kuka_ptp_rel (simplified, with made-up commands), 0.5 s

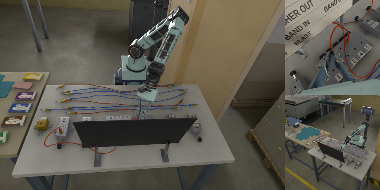R joints -67 40 -76 119 48 24 -6, 566 -32 1031, 49 -30 -82, -49 -87 3, 11. Torso joints 372. Base. Camera 1202 -153 1809, -72 14 -68, 11 99 9

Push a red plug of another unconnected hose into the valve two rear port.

PTP_REL {A1 4.21, A2 0.23, A3 6.10, A4 0.69, A5 2.50, A6 -4.11, A7 -1.78}
GRIP(0.0)
